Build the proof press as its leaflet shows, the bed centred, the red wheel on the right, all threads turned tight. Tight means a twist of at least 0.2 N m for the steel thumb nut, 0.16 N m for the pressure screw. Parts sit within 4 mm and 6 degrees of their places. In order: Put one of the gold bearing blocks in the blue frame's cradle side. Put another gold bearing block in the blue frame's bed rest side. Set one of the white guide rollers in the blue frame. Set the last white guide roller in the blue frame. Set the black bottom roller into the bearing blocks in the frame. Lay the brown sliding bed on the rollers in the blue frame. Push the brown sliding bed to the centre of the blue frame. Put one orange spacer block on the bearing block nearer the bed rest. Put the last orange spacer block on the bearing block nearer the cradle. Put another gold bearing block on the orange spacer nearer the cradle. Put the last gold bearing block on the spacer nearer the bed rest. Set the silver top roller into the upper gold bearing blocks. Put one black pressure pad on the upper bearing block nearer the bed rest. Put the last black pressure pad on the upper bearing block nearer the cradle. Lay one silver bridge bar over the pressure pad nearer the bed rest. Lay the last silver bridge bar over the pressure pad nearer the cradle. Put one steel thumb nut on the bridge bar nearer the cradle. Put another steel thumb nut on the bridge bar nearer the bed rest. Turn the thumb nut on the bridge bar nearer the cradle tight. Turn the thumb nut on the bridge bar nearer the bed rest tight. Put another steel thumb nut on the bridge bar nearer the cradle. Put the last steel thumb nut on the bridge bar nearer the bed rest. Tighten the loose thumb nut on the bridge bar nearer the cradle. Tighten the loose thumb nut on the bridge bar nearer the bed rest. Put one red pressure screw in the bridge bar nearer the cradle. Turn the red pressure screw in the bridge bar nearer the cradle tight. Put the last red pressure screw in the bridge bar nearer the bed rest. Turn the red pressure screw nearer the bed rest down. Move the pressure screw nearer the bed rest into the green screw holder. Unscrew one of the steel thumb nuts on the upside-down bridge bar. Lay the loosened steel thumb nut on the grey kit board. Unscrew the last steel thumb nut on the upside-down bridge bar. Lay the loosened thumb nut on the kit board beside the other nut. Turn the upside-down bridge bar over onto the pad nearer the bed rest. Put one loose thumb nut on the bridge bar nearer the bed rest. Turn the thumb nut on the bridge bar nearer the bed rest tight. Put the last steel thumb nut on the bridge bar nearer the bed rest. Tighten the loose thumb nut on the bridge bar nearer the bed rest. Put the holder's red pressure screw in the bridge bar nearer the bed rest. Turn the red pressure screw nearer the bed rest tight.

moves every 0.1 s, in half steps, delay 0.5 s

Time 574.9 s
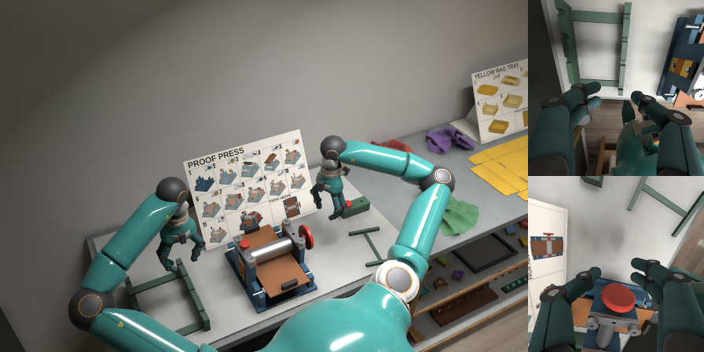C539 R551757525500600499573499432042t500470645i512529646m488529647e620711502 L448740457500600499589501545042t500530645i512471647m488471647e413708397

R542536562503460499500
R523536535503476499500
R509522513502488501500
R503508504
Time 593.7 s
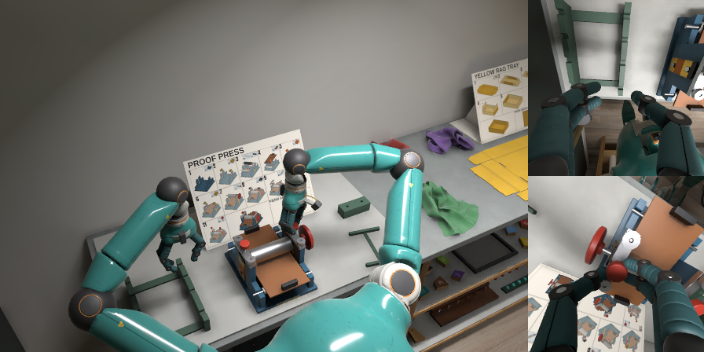C539 R523752501500600499436499423020t500481645i512518646m488517646e597699505 L448740457500600499589501545042t500530645i512471647m488471647e413708397

R499498502501386498500t500493500
R497498501500382500500t500496500
R497500501500382500500i500502500m500503500
R497500501501382498500e495508506
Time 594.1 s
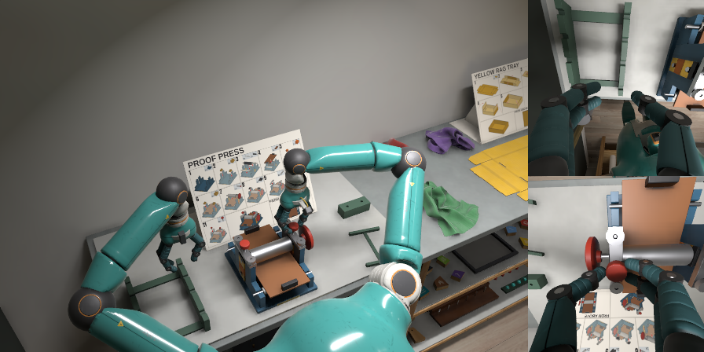C539 R523752501500600499414500449026t500477645i512521647m488520646e598696503 L448740457500600499589501545042t500530645i512471647m488471647e413708397

R498500499501382498500
R498500499501382498500
R498502499501382498500
R499500497501384498500e497512507
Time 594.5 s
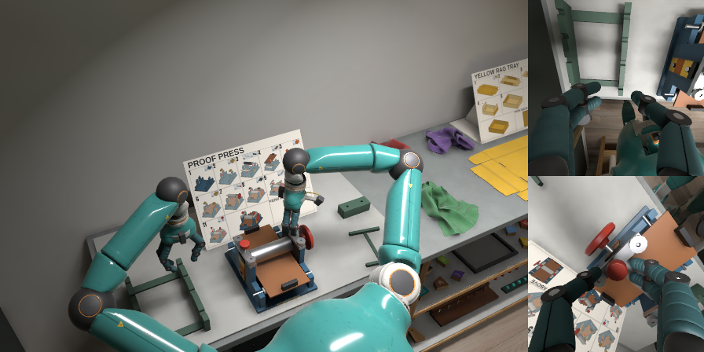C539 R522751502500600500482500402039t500471645i512528647m488527646e597699505 L448740457500600499589501545042t500530645i512471647m488471647e413708397

R499500497500384500500
R499500497498382499500
R501500498501382498500e497512505
R501500498501382498500
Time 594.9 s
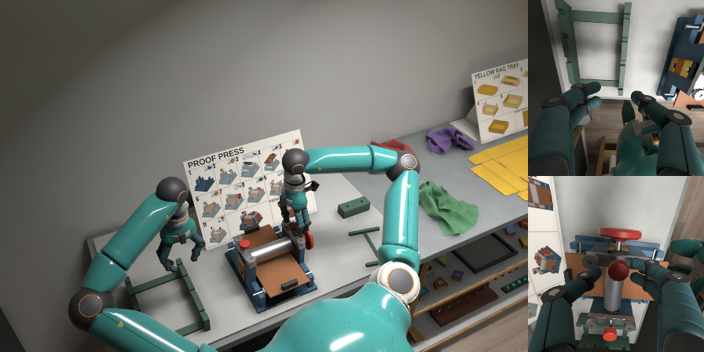C539 R522751501501600501574500433040t500471645i512528647m488528646e596703508 L448740457500600499589501545042t500530645i512471647m488471647e413708397

R501500498501382498500
R501500498500382500500e497512505
R503500499500384500500
R503500499501384498500
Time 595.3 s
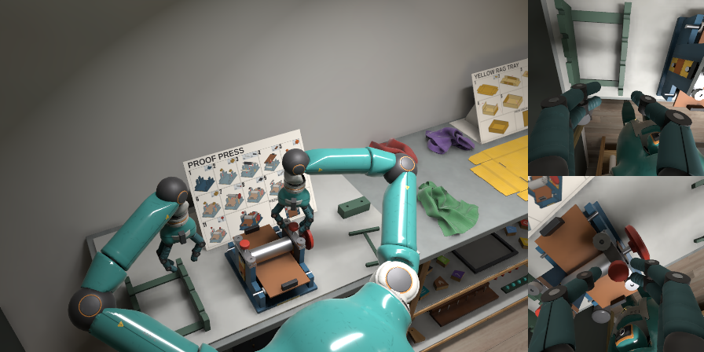C539 R522751501500600500600500504040t500471645i512528647m488528646e595706509 L448740457500600499589501545042t500530645i512471647m488471647e413708397

R503502499501382498500e497516507
R502500501499382497500
R502500501501382498500e498510504
R502502501501382498500
